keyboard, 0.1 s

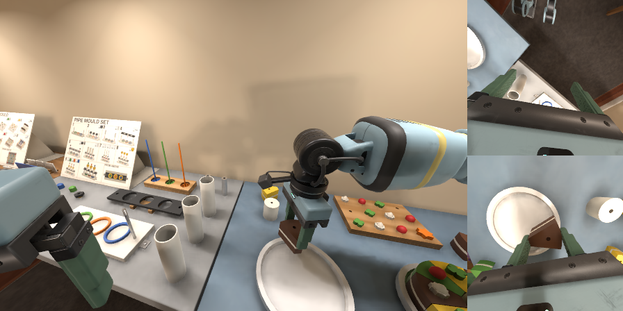R 148 321 262, -1 100 0, -8 0 100, 59. L -184 175 63, 0 100 0, -96 0 -28, 110. Base. Head -16 25. Camera 419, 0 42 91, 100 0 0

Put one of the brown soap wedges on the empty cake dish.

R> d1 f7 s1 x6
